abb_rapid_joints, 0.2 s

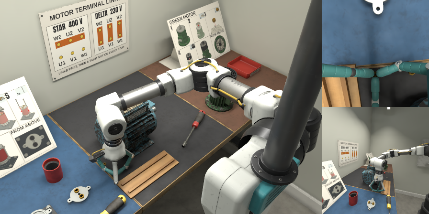R joints 81 18 -97 89 -101 80 -74, 476 48 -20, 0 0 -100, 84 -55 0, 6, tips 0 -9 168, 8 5 169, -8 4 169. Torso joints 334. Base. Camera -134 443 947, 54 -54 -65, -67 -74 5
MoveAbsJ [81.4,18.3,-96.8,89.1,-101.0,79.7,-74.3], vmax, fine, tool0;
g_MoveTo 5.6;
Set_thumb [0.0,-9.4,168.0];
Set_index [8.1,4.5,168.8];
Set_middle [-7.8,4.4,168.7];
Set_torso [334.5];
Set_base [0.0,0.0,0.0];

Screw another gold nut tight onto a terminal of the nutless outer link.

MoveAbsJ [81.2,18.4,-96.9,88.8,-101.2,79.6,-74.4], vmax, fine, tool0;
g_MoveTo 0.0;
Set_thumb [0.0,-6.4,165.0];
Set_index [3.1,1.5,164.8];
Set_middle [-2.8,1.4,164.7];
